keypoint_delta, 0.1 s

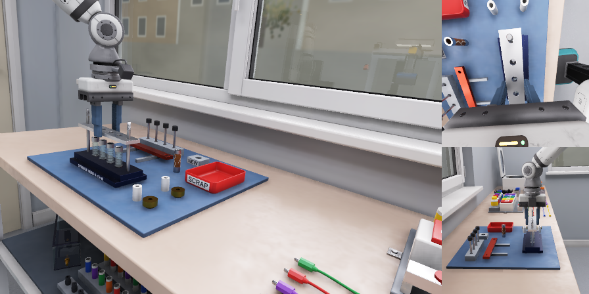R -256 168 678, 0 100 0, -62 1 -78, 35. Base. Camera 284, 3 26 97, 99 -10 0

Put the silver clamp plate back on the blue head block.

R500517500478501472522500528 B500500500
